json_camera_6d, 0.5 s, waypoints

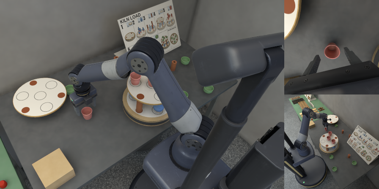R -264 66 1116, -7 65 76, 74 -48 48, 76. Base. Camera 974, 7 -65 -75
{"arm": {"position": [-0.264, 0.066, 1.116], "rotation": [-0.670, -0.593, 0.447, 0.740, -0.476, 0.475], "gripper": 0.076}, "base": [0.000, 0.000, 0.000]}

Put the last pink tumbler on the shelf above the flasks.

{"arm": {"position": [-0.266, 0.084, 1.137], "rotation": [-0.670, -0.589, 0.452, 0.739, -0.473, 0.480], "gripper": 0.065}, "base": [0.000, 0.000, 0.000]}
